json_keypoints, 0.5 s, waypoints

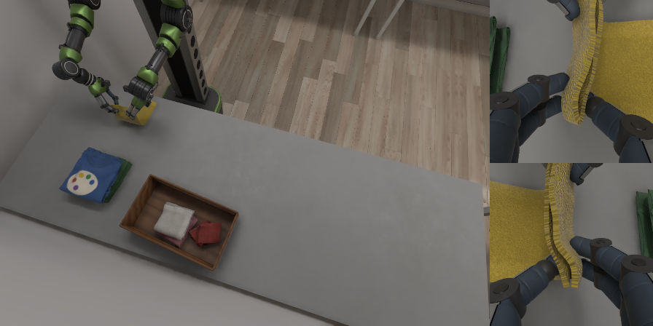R 464 -38 880, 39 53 -75, 89 0 46, 0, tips 0 -9 147, 12 7 147, -12 9 148. L 466 56 879, 39 -53 -75, -89 0 -46, 1, tips 0 7 147, 12 -10 148, -12 -12 148. Base. Camera 887 732 1835, -33 -9 -94, -28 96 1
{"right": {"points": [417.6, -101.8, 970.4, 455.4, -38.5, 875.3, 473.2, -38.5, 884.5], "thumb": [0.0, -9.1, 146.8], "index": [11.5, 7.0, 147.3], "middle": [-11.5, 9.1, 147.6]}, "left": {"points": [419.3, 119.9, 969.7, 456.9, 56.3, 874.6, 475.6, 56.2, 884.4], "thumb": [0.0, 7.4, 147.2], "index": [11.5, -9.7, 147.9], "middle": [-11.5, -11.9, 147.5]}, "base": [0.0, 0.0, 0.000]}

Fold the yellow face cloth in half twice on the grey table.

{"right": {"points": [373.8, -99.3, 966.8, 422.3, -35.3, 877.1, 438.9, -35.3, 888.3], "thumb": [0.0, 5.8, 140.1], "index": [11.5, -3.9, 143.1], "middle": [-11.5, -3.1, 142.6]}, "left": {"points": [377.4, 123.6, 966.4, 426.3, 59.9, 876.6, 442.8, 59.9, 887.9], "thumb": [0.0, -7.3, 140.1], "index": [11.5, 1.9, 143.1], "middle": [-11.5, -0.7, 143.0]}, "base": [-0.1, 0.0, 0.000]}
